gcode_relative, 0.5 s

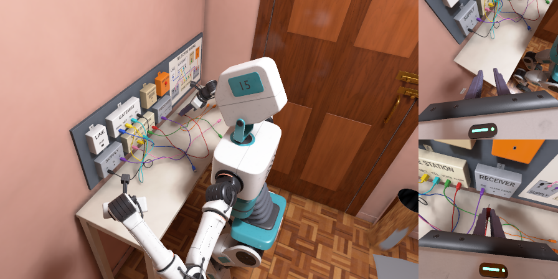R 498 -266 159, 63 8 -77, 12 -99 0, 12. L 330 419 234, 38 -45 -81, -77 -64 0, 31. Base. Camera -147 877 1117, 29 -70 -66, -90 -43 6

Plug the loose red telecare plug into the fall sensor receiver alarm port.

T1 G91 G1 X56.2 Y-2.2 Z-32.0 A0.0 B0.1 C-4.8 S0.0
